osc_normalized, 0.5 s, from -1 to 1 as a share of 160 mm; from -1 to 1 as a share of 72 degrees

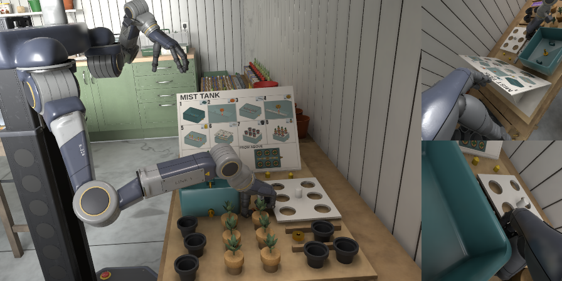R 564 -188 9, -1 0 -100, 80 60 0, 12, tips 17 27 106, 17 66 107, 6 43 75, -10 40 67, -22 39 59. L 301 226 362, 0 0 -100, -92 40 0, 96, tips 15 12 123, 21 -106 124, 4 -106 125, -13 -107 122, -28 -104 102. Base. Camera 477 -1002 560, -3 93 -37, 100 1 -6

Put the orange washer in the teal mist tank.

[0.001, 0.000, -0.012, 0.000, 0.000, 0.000, 0.87, 0.003, 0.024, -0.011, 0.005, -0.037, -0.012, 0.000, 0.000, -0.016, 0.000, 0.000, -0.019, 0.001, -0.002, -0.016, 0.000, 0.000, 0.000, 0.000, 0.000, 0.000, -1.00, 0.000, 0.000, 0.000, 0.000, 0.000, 0.000, 0.000, 0.000, 0.000, 0.000, 0.000, 0.000, 0.000, 0.000, 0.000, 0.000, 0.000, 0.000]
